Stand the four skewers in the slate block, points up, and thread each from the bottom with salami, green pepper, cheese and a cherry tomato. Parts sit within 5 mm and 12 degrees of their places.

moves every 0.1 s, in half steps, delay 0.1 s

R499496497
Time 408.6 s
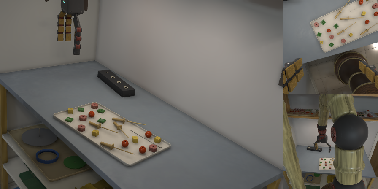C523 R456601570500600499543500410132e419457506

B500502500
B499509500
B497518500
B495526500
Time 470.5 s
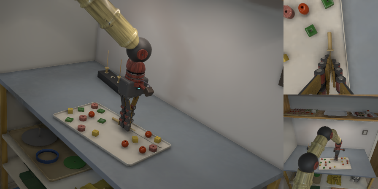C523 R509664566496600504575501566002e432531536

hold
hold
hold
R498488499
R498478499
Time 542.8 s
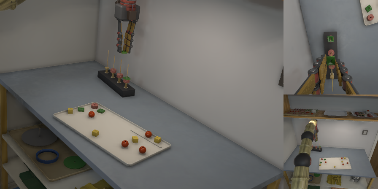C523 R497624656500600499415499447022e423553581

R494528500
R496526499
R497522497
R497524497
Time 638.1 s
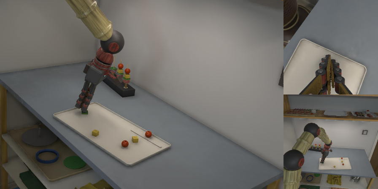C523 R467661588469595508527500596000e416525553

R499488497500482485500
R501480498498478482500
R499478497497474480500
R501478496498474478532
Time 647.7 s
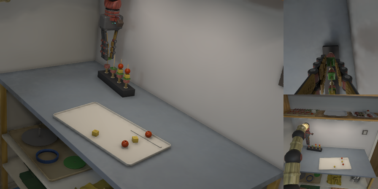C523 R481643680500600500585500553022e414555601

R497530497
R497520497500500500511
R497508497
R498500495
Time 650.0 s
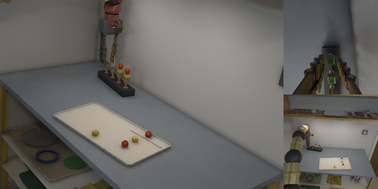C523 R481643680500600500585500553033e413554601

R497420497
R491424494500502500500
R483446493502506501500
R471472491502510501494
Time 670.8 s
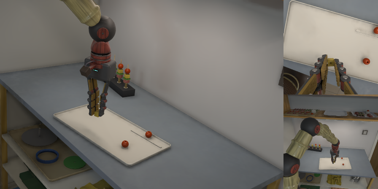C523 R483647554502600505590501456016e403510535

R497496523
R497498546500506500500
R497498568502508501500
R497496589502510501500
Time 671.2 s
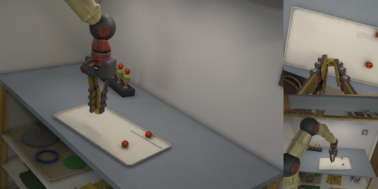C523 R483647563501600505588501452016e404510539

R497492604502512501500
R494492612502514501500
R496490613502514501500
R497486611502514501500
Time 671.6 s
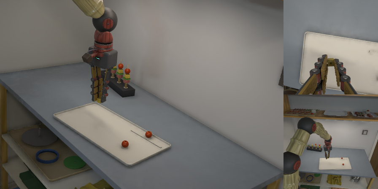C523 R483646586501600504583501444016e405513549

R497484611502514501500
R497482611502514501500
R499480611502514501500
R499478610502514501500
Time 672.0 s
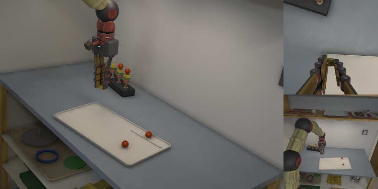C523 R482643610501600504576501436016e406517560

R498478607502514501500
R496474606503514499500
R496472608503514499500
R498468607501514498500
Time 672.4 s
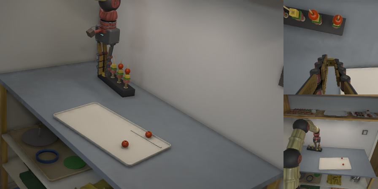C523 R482638634502600504569501428016e407522572

R498466607500514500500
R497466604502514501500
R497464604503514499500
R497460604503514497500
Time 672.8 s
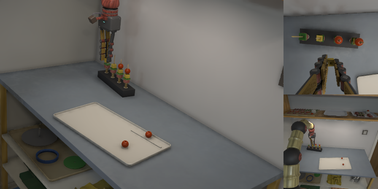C523 R482631657502600503561501421016e408530584

R497460600501512498500
R498464587501510498500
R499472573501510498500
R499478547
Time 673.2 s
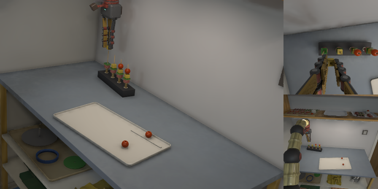C523 R482624677504600502554500416016e410542596

R498484527501504498500
R501488509
R500494500
hold
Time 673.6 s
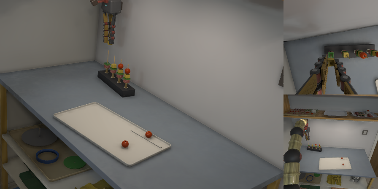C523 R482623681505600502553499415016e411545599

hold
R497496497
R497496497
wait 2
R498496495
R499496493
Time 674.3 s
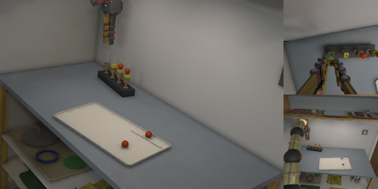C523 R482623681505600502553499415016e410545599

R499496493
hold
hold
R495504496
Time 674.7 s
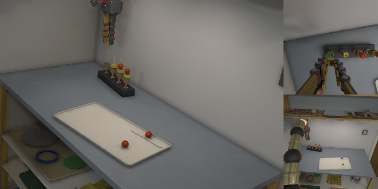C523 R482623681505600502553499415016e410545598

R493512495
R493520495
R495522496
R497520497
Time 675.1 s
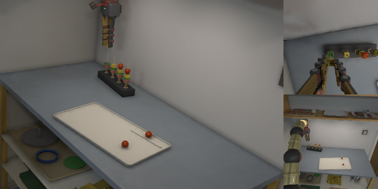C523 R481627680505600502553499415016e410545598

R497520497
R497524497
R497532497
R499546497
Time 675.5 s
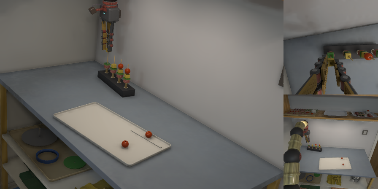C523 R481632680505600502553499415016e410546599

R499558497
R499554497
R500542496
R498530495
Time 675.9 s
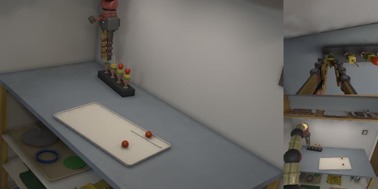C523 R481643681505600502553499415016e411549600

R498520495500500500511
R497508497
R497500497
R497498497
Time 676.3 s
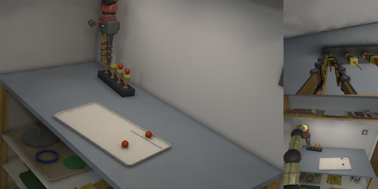C523 R481645680505600502553499415019e411550600

R499490497
hold
hold
hold
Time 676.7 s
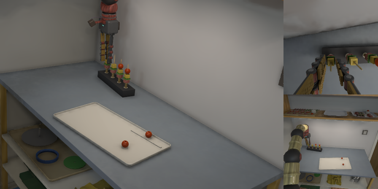C523 R481644680505600502553499415027e411550600

hold
R498486495
R492476493
R477470482
R459472473
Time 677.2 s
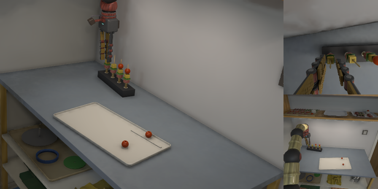C523 R479641679505600502553499415027e410546598

R449472467
R448476462
R462482450
R479490438499498502506
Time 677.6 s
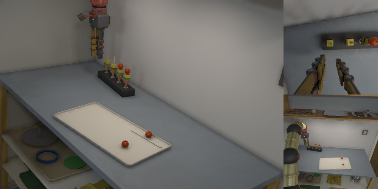C523 R469637671505600502553499415027e402533592

R500496418499496502500
R513502402499494502500
R523504393499494502500
R528506393497496501500
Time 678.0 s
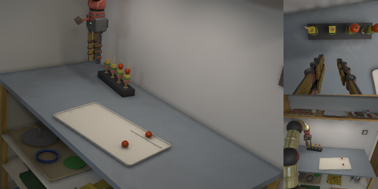C523 R471638652504600503556500417033e402524580

R531508394497496501500
R533508395497494501500
R533510395497494501500
R533508395497496501500
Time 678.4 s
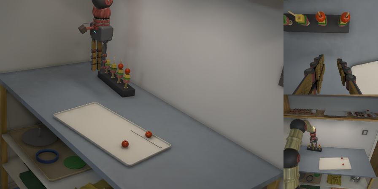C523 R478640630503600502559500419033e404520570

R533508395497496501500
R533508395498494499500
R531510394498494499500
R532508397497494501500
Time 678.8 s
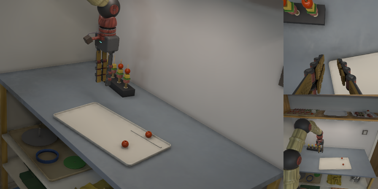C523 R485643607503600502562500422033e407517560

R531510396497494501500
R533510395498496499500
R533508395498496499500
R533508395497494501500
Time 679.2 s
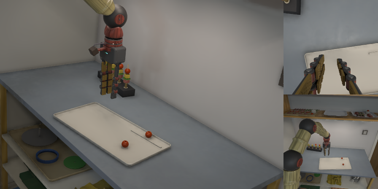C523 R492646585502600501565500424033e411517550

R533510395497494501500
R533510395497494501500
R533508395
R532508397500496500500
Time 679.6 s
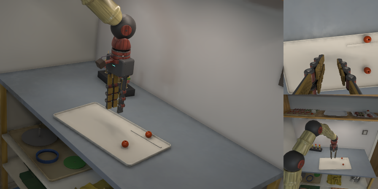C523 R500648563500600500568500427033e416518541

R532510397500494500500
R531510400498494499500
R528508414498496499500
R522504429498496499500
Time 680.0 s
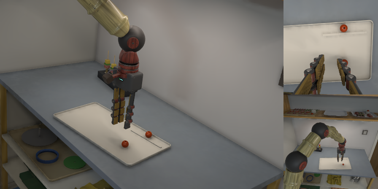C523 R507651542500600501571501430033e421521532

R513502451
R507500473498498499500
R504496489
hold
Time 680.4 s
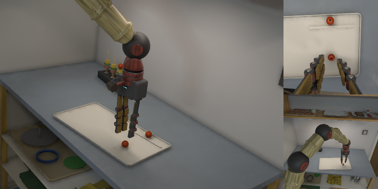C523 R509652535500600501572501431033e422523529

hold
hold
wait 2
R498496506
hold
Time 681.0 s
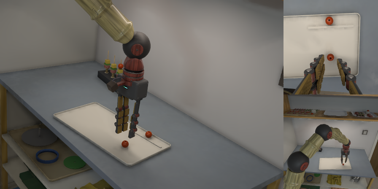C523 R509652535500600500572500431033e422523529

hold
hold
R496506499
R496518499
R496534499
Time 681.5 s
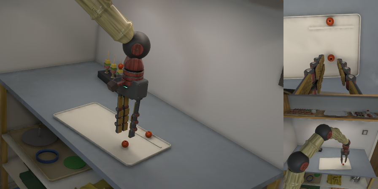C523 R509653535500600500572500431033e423523529

R499540497
R498536499
R498524499
R496510500
